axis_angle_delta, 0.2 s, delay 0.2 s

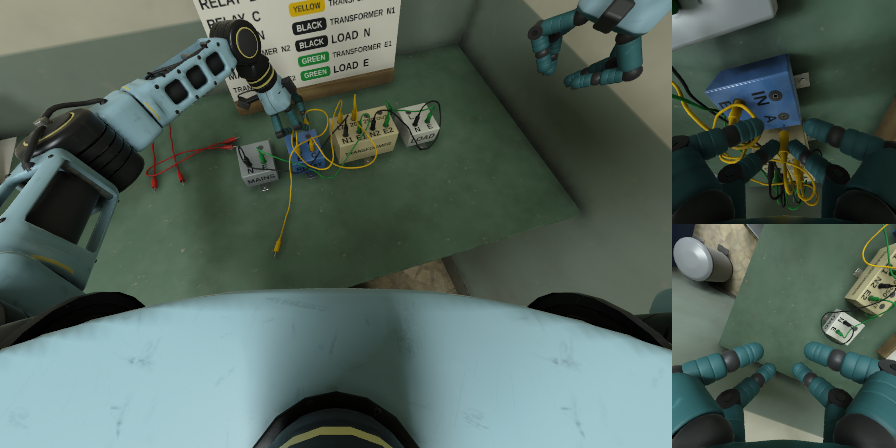R 459 -334 324, 0 0 -100, 68 73 0, 33, tips 19 -24 109, 19 24 109, -19 17 131, -19 -17 131. L 589 94 92, 2 -39 -92, 100 4 0, 32, tips 19 24 109, 19 -24 109, -19 -11 129, -19 11 129. Base. Head 0 68. Camera 112 -1 593, 38 0 -93, 0 -100 0

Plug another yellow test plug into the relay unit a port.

right position: 0.0 0.0 0.0; rotation: -0.99 -0.10 -0.04 0.1; index: 0.0 0.0 0.0; middle: 0.0 0.0 0.0; ring: 0.0 0.0 0.0
left position: -0.1 0.0 -0.9; rotation: -1.00 0.03 0.00 2.0; gripper: 3.2; thumb: 0.0 0.0 0.0; index: 0.0 0.0 0.0; middle: 0.0 1.6 -0.8; ring: 0.0 -1.6 -0.8
base: 0.0 0.0 0.0
head: -0.1 0.0
